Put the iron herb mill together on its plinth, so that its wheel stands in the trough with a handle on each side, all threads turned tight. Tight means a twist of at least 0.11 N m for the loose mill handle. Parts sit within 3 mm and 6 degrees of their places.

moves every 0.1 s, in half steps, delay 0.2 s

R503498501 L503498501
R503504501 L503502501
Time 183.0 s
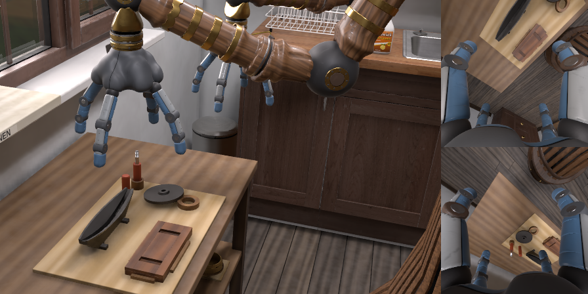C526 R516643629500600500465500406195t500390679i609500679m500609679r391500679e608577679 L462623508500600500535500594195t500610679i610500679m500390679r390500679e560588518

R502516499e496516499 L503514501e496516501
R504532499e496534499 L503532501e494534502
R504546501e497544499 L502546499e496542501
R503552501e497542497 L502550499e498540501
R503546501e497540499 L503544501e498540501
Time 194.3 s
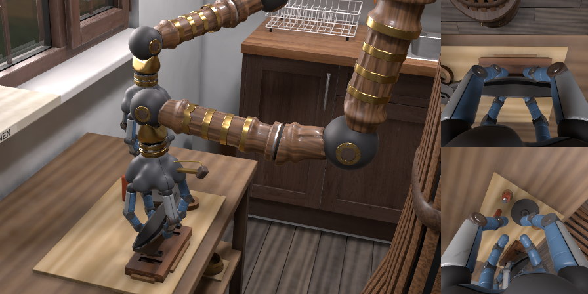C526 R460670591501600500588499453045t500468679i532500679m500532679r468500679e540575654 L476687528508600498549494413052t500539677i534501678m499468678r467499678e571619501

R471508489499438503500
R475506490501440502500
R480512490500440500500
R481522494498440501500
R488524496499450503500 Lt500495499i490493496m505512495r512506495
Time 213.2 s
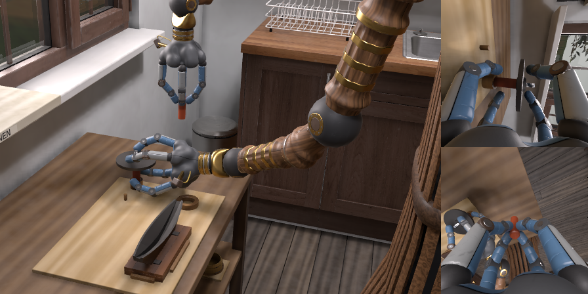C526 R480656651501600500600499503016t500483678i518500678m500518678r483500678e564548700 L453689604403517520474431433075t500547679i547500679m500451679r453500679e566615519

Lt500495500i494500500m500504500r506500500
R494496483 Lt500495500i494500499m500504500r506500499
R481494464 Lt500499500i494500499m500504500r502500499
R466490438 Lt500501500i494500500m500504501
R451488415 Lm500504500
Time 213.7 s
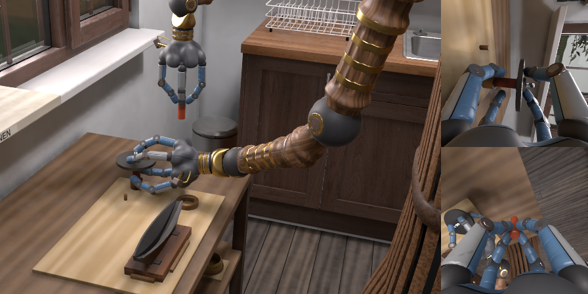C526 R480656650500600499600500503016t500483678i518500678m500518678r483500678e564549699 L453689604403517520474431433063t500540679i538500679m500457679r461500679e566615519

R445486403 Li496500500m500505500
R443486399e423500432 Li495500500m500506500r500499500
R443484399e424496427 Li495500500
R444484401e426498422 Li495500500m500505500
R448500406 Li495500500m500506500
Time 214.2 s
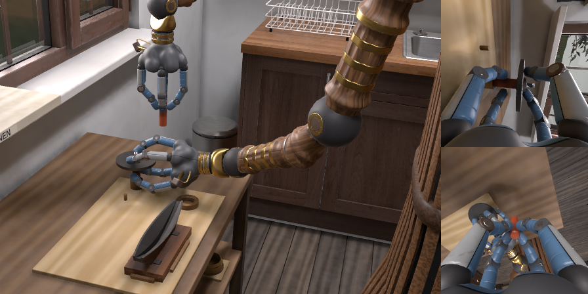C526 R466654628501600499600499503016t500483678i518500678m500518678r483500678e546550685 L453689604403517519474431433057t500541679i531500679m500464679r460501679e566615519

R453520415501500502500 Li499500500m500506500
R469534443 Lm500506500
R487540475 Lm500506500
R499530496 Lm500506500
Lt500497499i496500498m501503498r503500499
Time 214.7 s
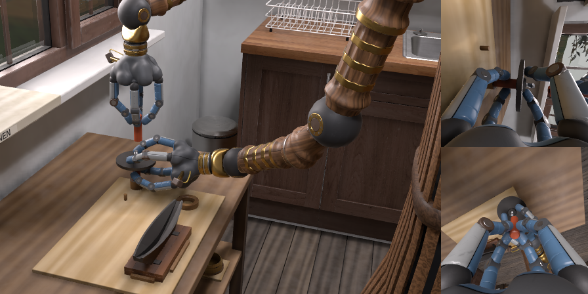C526 R453656605502600500600498503016t500483678i518500678m500518678r483500678e531552665 L453689604403517519474431433050t500541679i528500680m500471679r460500679e566615519

Lt500491497i486500494m501511494r513500496
Lt500484493i477500488m501519488r522500491
Lt500483493i475499486m501523487r524499489
R501500497 Li478496487m503521488r519498491
Lt500489495i480493489m505518490r516496492
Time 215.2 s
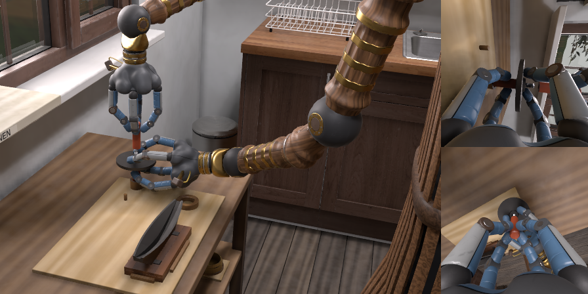C526 R452660605501600500600499503016t500483678i518500678m500518678r483500678e531555663 L453689604403517519474431433037t500535677i523504677m497478676r468503677e566615519

Lm506517491
Lm507517490
R503498501 Li480492489m507517491
hold
Li480491489m508517491
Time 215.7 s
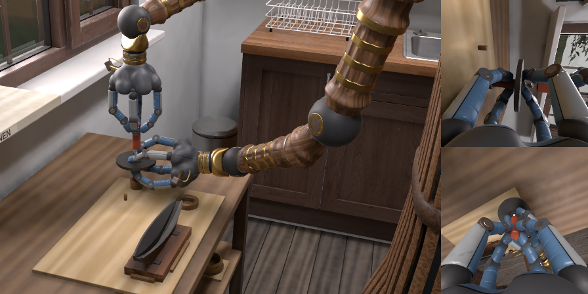C526 R452661605500600500600500503016t500483678i518500678m500518678r483500678e531555663 L453689604403517520475430433034t500533676i521505676m496480676r469502676e566615519

hold
Lm509518490r515497493
Rt500513493i478501487m499480489r521499487
R501504496i479501487m499481490r520499488 Li479490488m510518490
R501508496t500512493i480501488m500482490r519499488
R501508496i481500488m500483490
R501508497t500512494i481500489r519499489
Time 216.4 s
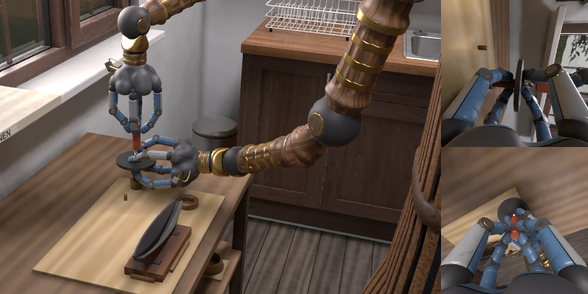C526 R452662604501600500600499503016t500483678i518500678m500518678r482500678e531555663 L453689604403517520474431433033t500533676i522504677m497480676r469502676e566615519

R501510497t500511494m500483491r518499489 Lt500491496i479489488m511519489
R502510499
R502510499i482501489m500484491
R501510497e494500489 Li480488488m512518489r514497493
R503510497
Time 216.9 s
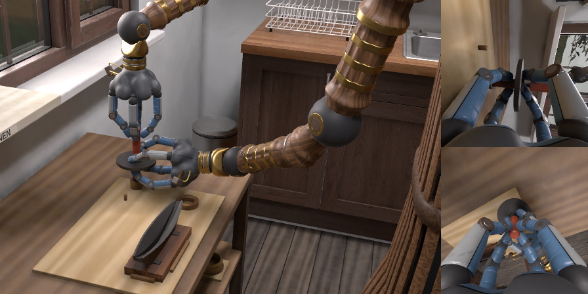C526 R452665604500600500600500503016t500482678i518500678m500518678r482500678e531557661 L453689604403517520474431433033t500533676i522504677m497480676r469502676e566615519

R501506497r518500490
Li480487488m513517490
hold
hold
R501506497500542500500e523550488 Lt500492496i480486488m514517490r513497494
R501506497502584499500t500512494i481500489m500483491r519500489e537578479
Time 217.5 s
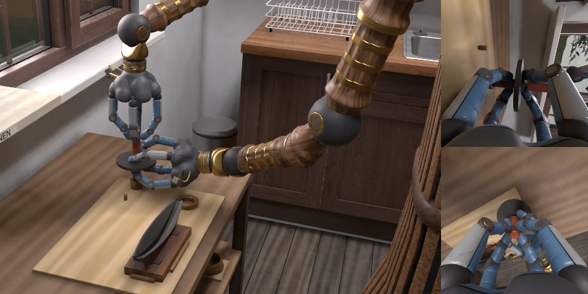C526 R452666604500600500600500503016t500483678i518500678m500518678r482500678e531557661 L453689604403517519475431433033t500533676i522504677m497480676r469502676e566615519

R504506499502600499500 Lt500492497
R504508499501602502500
R502508499500602500500 Li480485488
R503508497500600500500e510526482
R503508497502600499500e509524482
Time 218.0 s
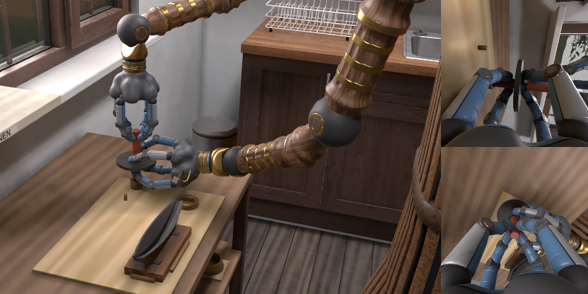C526 R452666604500600500573500432016t500483678i518500678m500518678r482500678e538571658 L453689604403517520474431433033t500533676i522504677m497479676r469502676e566615519

R504508499502600499500e510526482
R503506497500602500500e514530480
R501506497500602500500
R501508497500600500500
R504508499500600500500e514526478 Lr512497494
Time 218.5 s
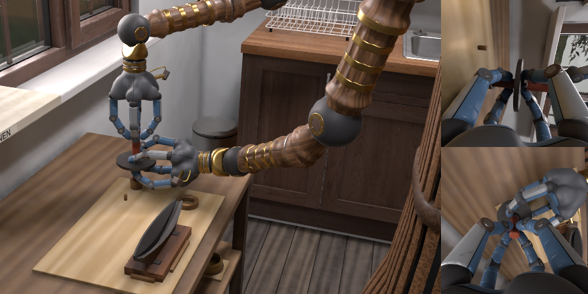C526 R452666604500600500486500401016t500483678i518500678m500518678r482500678e542578654 L453689604403517520474431433033t500532676i522504677m497479676r469502676e566615519

R504506499500602500500e512524479
R504508499500604500500
R503508497500604500500
R503506497500604500500
R504508499500606500500e510522473
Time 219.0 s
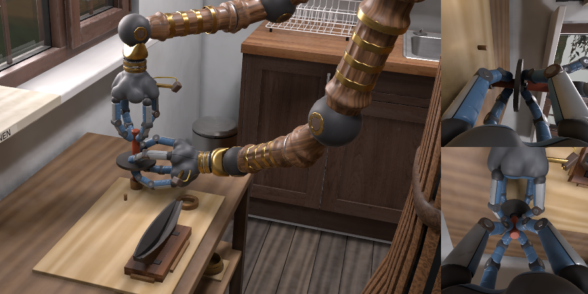C526 R452666605500600499416499446016t500483678i518500678m500518678r482500678e546584650 L453689604403517520474431433033t500532676i522504677m498479676r469502676e566615519

R504508499500606500500e508520476 Lr512496494
R501506497500606500500e509520471
R503506497500606500500
R504508499500606500500
R503508497500606500500
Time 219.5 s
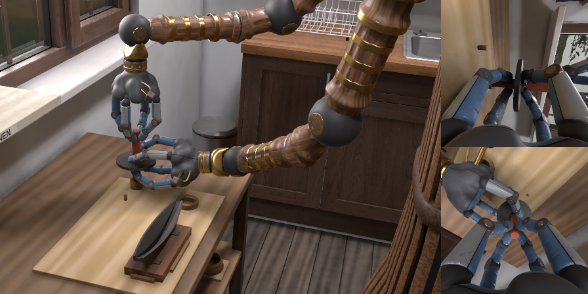C526 R452666605499600500413500550016t500483678i518500678m500518678r482500678e550591641 L453689604403517520474431433033t500532676i522503677m498479676r469502676e566615519

R504508499500606500500t500512493r519499489e505514473 Li479486487
R504506499500606500500e505512477
R503506497500606500500
R503506497500604500500
R503508497502602499500 Lr512496495
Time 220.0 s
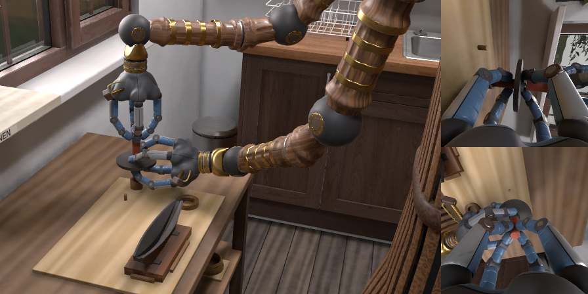C526 R452666604499600500485500599016t500483678i518500678m500518678r482500678e552595635 L453688604403517520474431433033t500532676i522503677m498479676r469502676e566615519

R504508499502596499500t500509495i486500492m499487493r514499492e503506478
R504508499500562500500t500503499i495500498m500495498r505500498
R504508499500524500500t500499500i501500500m500501500r499500500
Rt500499500i501500500m500501500r499500500 Lt500493497
R504506499500490500500t500498500i501500500m500502500r498500500
